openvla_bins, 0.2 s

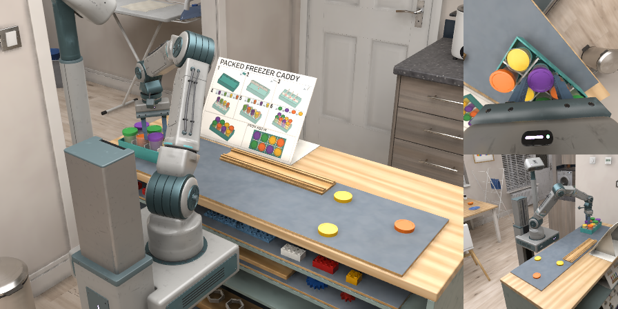R -256 -67 1977, 4 90 44, -98 11 -14, 53. Base. Camera 910, -2 -90 -44

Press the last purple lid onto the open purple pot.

128 132 130 128 128 128 91 128 128 128
